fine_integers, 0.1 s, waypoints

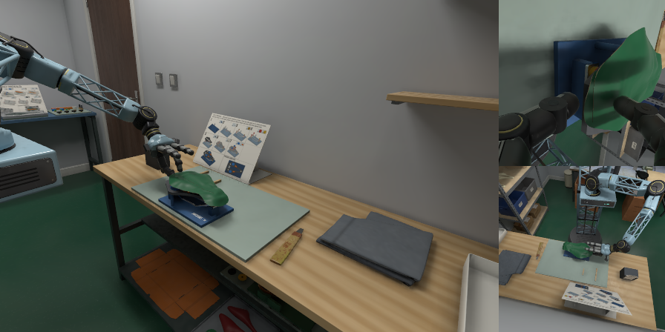R 622 52 99, -10 -72 -69, -9 -69 72, 38, tips 0 -15 176, 30 125 157, 0 46 178, -30 124 157. Base. Camera -36 -726 514, 79 50 -36, 55 -84 4
62245,5227,9897,23301,-1497,-736,3800,0,-1535,17588,3035,12462,15678,0,4595,17838,-3034,12429,15724,0,0,0

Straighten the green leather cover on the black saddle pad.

62030,4016,9821,23229,-1536,-657,3733,0,-1499,17575,3034,12458,15683,0,4626,17842,-3034,12452,15703,21,0,-1
